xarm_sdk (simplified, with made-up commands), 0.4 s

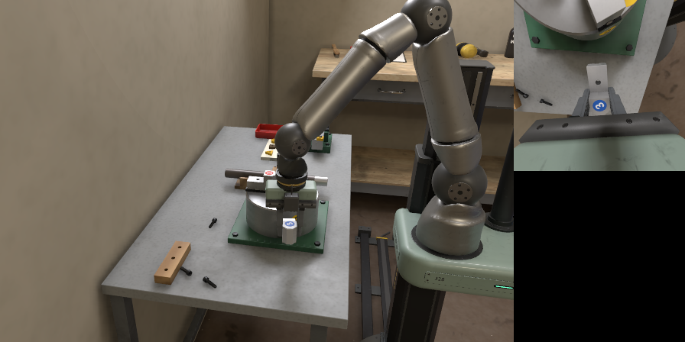R 165 -375 106, 0 0 -100, -17 99 0, 32. Base. Camera 1021 -273 677, -88 -18 -44, -20 98 0
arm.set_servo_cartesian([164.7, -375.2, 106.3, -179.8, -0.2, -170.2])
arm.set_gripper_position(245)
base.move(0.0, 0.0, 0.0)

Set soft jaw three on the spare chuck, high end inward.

arm.set_servo_cartesian([96.7, -383.1, 172.3, -179.9, 0.1, -183.4])
arm.set_gripper_position(0)
base.move(-0.1, 0.0, 0.0)
